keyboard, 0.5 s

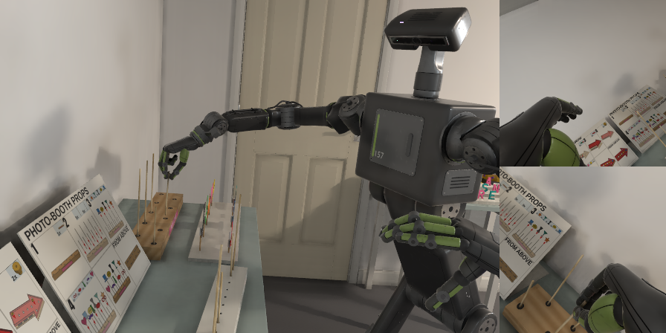R -223 380 1323, -19 97 -17, -93 -23 -27, 0, tips 16 41 123, 16 57 126, 4 48 120, -10 40 66, -22 38 59. L 246 264 551, -74 62 28, 58 79 -21, 96, tips 15 12 123, 21 -106 124, 4 -106 125, -13 -107 122, -28 -104 102. Base. Camera 1371, 2 24 97, 100 -8 0

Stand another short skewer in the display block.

R> a23 r9 w89 L> w1
